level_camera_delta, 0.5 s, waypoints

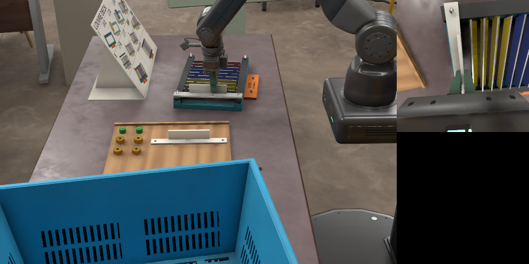R 30 883 1696, 3 100 3, 14 -3 99, 5. Base. Camera 951, -1 53 85, 100 2 0

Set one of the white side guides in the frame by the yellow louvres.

R501504502498500503495 B500500500
